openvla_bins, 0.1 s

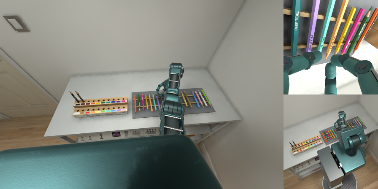R 118 -7 786, -55 44 71, -81 -47 -34, 12, tips 0 -25 152, 8 4 153, -7 4 153. Base. Head 85 52. Camera 717, 0 -62 -79

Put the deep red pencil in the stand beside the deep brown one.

151 132 128 127 137 107 18 128 128 128 128 128 128 128 128 128 128 128 128 128 128
